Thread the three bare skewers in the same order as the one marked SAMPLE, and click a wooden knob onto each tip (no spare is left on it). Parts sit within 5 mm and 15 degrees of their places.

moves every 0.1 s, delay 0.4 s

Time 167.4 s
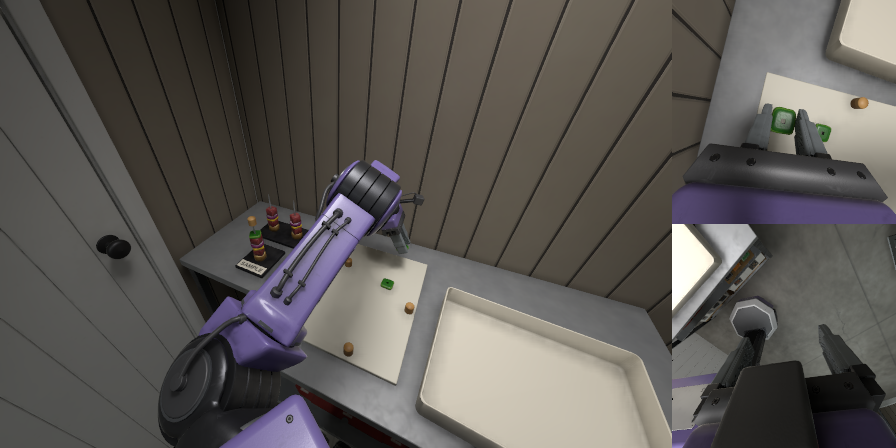C537 R626570193500600500558500419094e589557131 L545628403545588488473500404034e508546333 E555536

L419464536500473501500e467486506
L419466537500473500500e466491508
L418470537500473500500e465496511
L417475537500473500500e463502514
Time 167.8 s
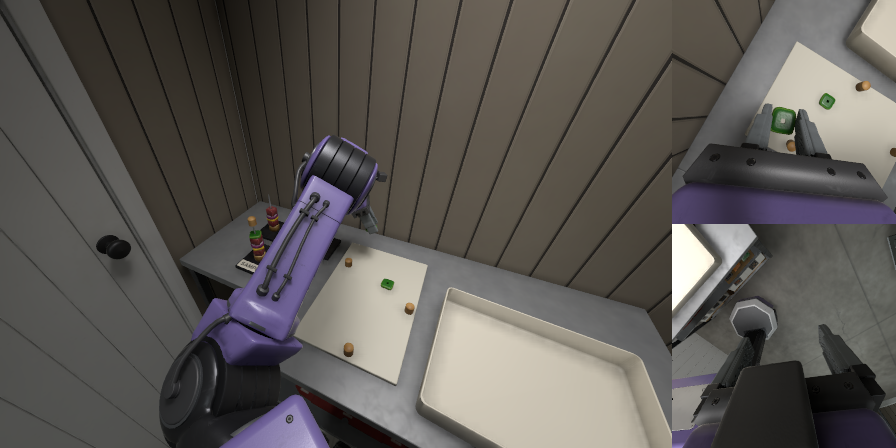C537 R626570193500600500558500419094e588557131 L523619412547588499498500400034e498539334 E555536

L416482537500475500500e461509517
L417489537500476500500
L427497532500481500500
L440504527501485501500
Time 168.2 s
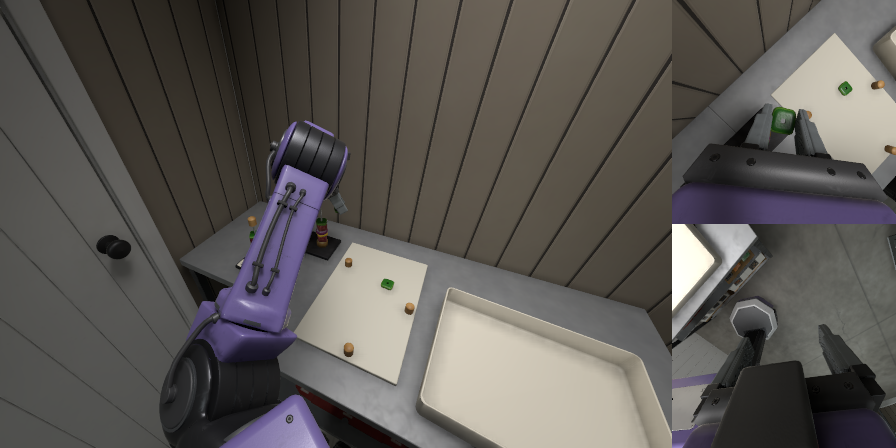C537 R626570193500600500558500419094e588557131 L499608423546588512526500403034e487537337 E555536

L458511518501491501500
L473515512
L486513506
hold
